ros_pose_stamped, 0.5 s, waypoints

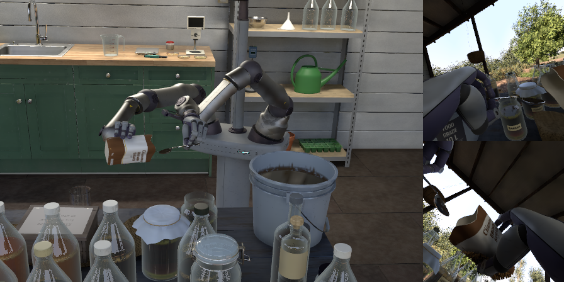R 853 -126 265, 92 36 -16, 10 18 98, 78, tips 18 1 137, 27 97 139, 6 93 138, -16 96 134. L 749 56 248, 70 17 -69, -46 -64 -62, 0, tips 18 -41 112, 24 -58 113, 5 -36 99, -11 -28 77. Camera 2185 616 856, -89 -30 -35, -33 94 3
right_pose: {position: {x: 0.8534, y: -0.1260, z: 0.2647}, orientation: {x: 0.385, y: 0.657, z: 0.511, w: 0.399}}
right_gripper: {position: 0.0778}
right_thumb: {thumb_x: 0.0185, thumb_y: 0.0009, thumb_z: 0.1368}
right_index: {index_x: 0.0267, index_y: 0.0973, index_z: 0.1389}
right_middle: {middle_x: 0.0055, middle_y: 0.0931, middle_z: 0.1380}
right_ring: {ring_x: -0.0158, ring_y: 0.0960, ring_z: 0.1341}
left_pose: {position: {x: 0.7487, y: 0.0560, z: 0.2477}, orientation: {x: -0.848, y: 0.356, z: -0.317, w: 0.232}}
left_gripper: {position: 0.0000}
left_thumb: {thumb_x: 0.0176, thumb_y: -0.0415, thumb_z: 0.1118}
left_index: {index_x: 0.0237, index_y: -0.0581, index_z: 0.1133}
left_middle: {middle_x: 0.0055, middle_y: -0.0365, middle_z: 0.0992}
left_ring: {ring_x: -0.0108, ring_y: -0.0276, ring_z: 0.0774}

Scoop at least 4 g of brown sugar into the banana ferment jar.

right_pose: {position: {x: 0.8529, y: -0.1255, z: 0.2659}, orientation: {x: 0.385, y: 0.657, z: 0.511, w: 0.399}}
right_gripper: {position: 0.0623}
right_thumb: {thumb_x: 0.0179, thumb_y: 0.0181, thumb_z: 0.1370}
right_index: {index_x: 0.0266, index_y: 0.0937, index_z: 0.1392}
right_middle: {middle_x: 0.0055, middle_y: 0.0847, middle_z: 0.1369}
right_ring: {ring_x: -0.0158, ring_y: 0.0947, ring_z: 0.1341}
left_pose: {position: {x: 0.7482, y: 0.0565, z: 0.2488}, orientation: {x: -0.848, y: 0.356, z: -0.317, w: 0.232}}
left_thumb: {thumb_x: 0.0181, thumb_y: -0.0415, thumb_z: 0.1114}
left_index: {index_x: 0.0238, index_y: -0.0572, index_z: 0.1126}
left_middle: {middle_x: 0.0055, middle_y: -0.0367, middle_z: 0.0997}
left_ring: {ring_x: -0.0108, ring_y: -0.0278, ring_z: 0.0781}
